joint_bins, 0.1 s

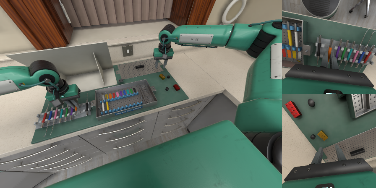R joints 109 52 -113 97 -86 77 -121, 635 -330 93, 12 -4 -99, 27 96 0, 42. L joints 107 48 -110 120 -85 78 -111, 496 204 68, 1 0 -100, 1 100 0, 8. Torso joints 617. Base. Camera 128 -23 502, 60 -20 -77, -31 -95 0

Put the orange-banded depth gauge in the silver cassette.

128 128 128 128 128 128 128 98 128 119 130 127 132 128 136 0 128 128 128 128
